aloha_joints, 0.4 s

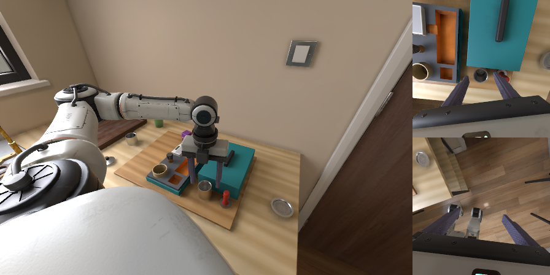R joints 114 45 -87 122 -64 98 -101, 336 -160 1002, 0 0 -100, 0 -100 0, 128. L joints 95 86 -97 126 89 -88 83, 333 371 847, 0 0 -100, 67 -74 0, 74. Torso joints 290. Base. Head 54 34. Camera 122 72 1277, 48 67 -57, 81 -58 0
[1.659, 1.502, -1.693, 2.206, 1.550, -1.539, 1.444, 0.58, 1.997, 0.788, -1.517, 2.126, -1.125, 1.708, -1.764, 1.00, 0.290, 0.000, 0.000, 0.000, 0.947, 0.601]

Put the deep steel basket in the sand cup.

[1.610, 1.498, -1.721, 2.199, 1.511, -1.478, 1.434, 0.48, 1.996, 0.788, -1.517, 2.126, -1.125, 1.708, -1.765, 1.00, 0.290, 0.000, 0.000, 0.000, 0.944, 0.601]
